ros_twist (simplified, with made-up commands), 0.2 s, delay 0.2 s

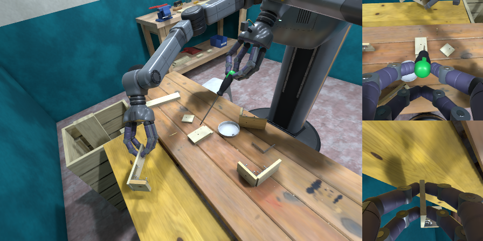R 912 -30 812, 40 50 -77, -77 64 2, 1, tips 22 -10 175, 22 10 175, -22 10 175, -22 -11 175. L 484 20 968, 61 -5 -79, -9 -100 0, 19, tips 22 19 175, 22 -19 175, -22 -8 175, -22 4 175. Camera 931 412 1304, -31 -66 -68, -82 55 -17

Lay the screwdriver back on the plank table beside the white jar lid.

right_twist: {linear: {x: 0.000, y: 0.001, z: -0.090}, angular: {x: 0.00, y: 0.00, z: 0.00}}
right_gripper: {position: 0.000}
right_thumb: {thumb_x: 0.000, thumb_y: 0.000, thumb_z: 0.000}
right_index: {index_x: 0.000, index_y: 0.000, index_z: 0.000}
right_middle: {middle_x: 0.000, middle_y: 0.000, middle_z: 0.000}
right_ring: {ring_x: 0.000, ring_y: 0.000, ring_z: 0.000}
left_twist: {linear: {x: 0.018, y: -0.002, z: -0.029}, angular: {x: 0.00, y: 0.00, z: 0.00}}
left_gripper: {position: 0.004}
left_thumb: {thumb_x: 0.000, thumb_y: 0.000, thumb_z: 0.000}
left_index: {index_x: 0.000, index_y: 0.000, index_z: 0.000}
left_middle: {middle_x: 0.000, middle_y: 0.000, middle_z: 0.000}
left_ring: {ring_x: 0.000, ring_y: 0.000, ring_z: 0.000}
